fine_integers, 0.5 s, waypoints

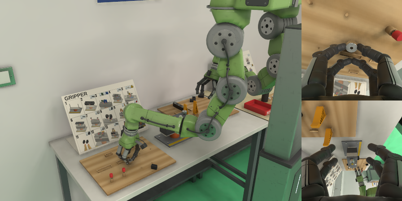R 416 -205 190, 6 45 -89, -99 13 0, 72, tips 19 -44 146, 18 44 146, -18 44 146, -18 -44 146. L 434 358 39, 21 3 -98, -14 99 0, 19, tips 19 17 146, 18 -19 146, -18 -6 142, -18 6 142. Base. Camera -383 977 762, 67 -63 -40, -69 -72 -2
41593,-20491,19004,-18214,20690,4356,7161,1858,-4374,14635,1842,4387,14630,-1842,4364,14618,-1842,-4386,14633,43398,35844,3896,-1998,29242,195,1932,1869,1682,14583,1842,-1850,14601,-1842,-610,14204,-1842,598,14166,0,0,0

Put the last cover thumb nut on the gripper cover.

41572,-20583,18999,-18213,20693,4363,7210,1858,-4335,14634,1842,4382,14630,-1842,4316,14619,-1842,-4338,14634,43721,27908,10084,-11121,27968,434,475,1868,350,14069,1842,78,13880,-1842,-44,13908,-1842,21,13911,26,-30,0
